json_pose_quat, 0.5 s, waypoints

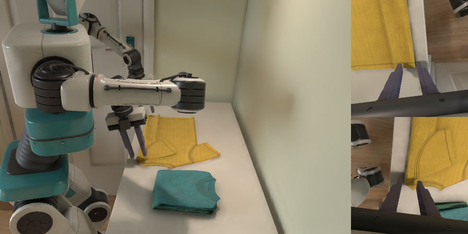R 278 -66 41, 25 -9 -96, 90 -35 26, 36. L 403 262 40, 24 -10 -97, -90 34 -26, 35. Base. Camera 88 -909 630, 32 83 -45, 94 -34 5
{"right": {"position": [0.278, -0.066, 0.041], "rotation": [0.109, 0.819, 0.558, 0.076], "gripper": 0.036}, "left": {"position": [0.403, 0.262, 0.040], "rotation": [0.073, -0.563, 0.816, -0.109], "gripper": 0.035}, "base": [0.000, 0.000, 0.000]}

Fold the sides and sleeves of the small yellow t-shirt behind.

{"right": {"position": [0.327, -0.073, 0.074], "rotation": [0.079, 0.822, 0.561, 0.055]}, "left": {"position": [0.436, 0.250, 0.068], "rotation": [0.053, -0.566, 0.819, -0.079], "gripper": 0.033}}
